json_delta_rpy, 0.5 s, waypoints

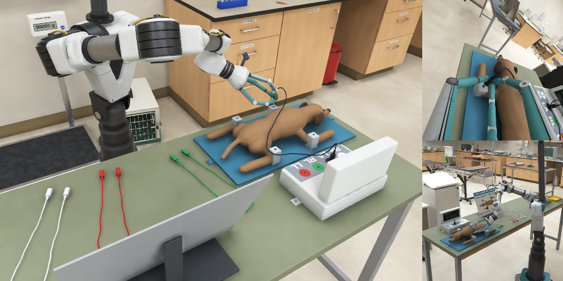R 542 307 101, 66 55 -52, 69 -72 10, 6, tips 0 -17 199, 1 3 197, -8 2 198. Base. Camera 987 -772 728, -45 67 -59, 82 57 3

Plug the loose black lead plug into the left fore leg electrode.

{"arm": {"position": {"x": -0.6, "y": -0.9, "z": -20.0}, "rotation": {"roll": -0.1, "pitch": 0.1, "yaw": 0.0}, "grip": 0.08, "thumb": {"thumb_x": 0.0, "thumb_y": 26.0, "thumb_z": -10.0}, "index": {"index_x": -9.9, "index_y": -20.0, "index_z": -9.0}, "middle": {"middle_x": 13.1, "middle_y": -16.1, "middle_z": -8.0}}, "base": {"forward": 0.0, "left": -0.6, "turn_left": 0.0}}
